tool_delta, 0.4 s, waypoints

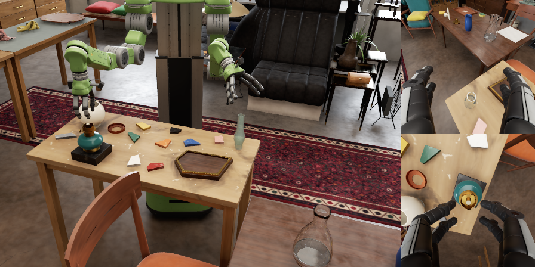R -457 716 1362, 0 100 0, -2 0 -100, 45, tips 19 -30 147, 18 31 146, -18 30 147, -18 -30 146. L 211 664 1450, 48 58 -66, -82 1 -58, 126, tips 18 74 147, 18 -74 147, -18 -74 147, -18 74 147. Base. Camera 1713, 1 51 86, 100 -2 0

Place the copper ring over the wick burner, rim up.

R500501493500500500499i500500500m500500500r500500500 L500500500 B500500500
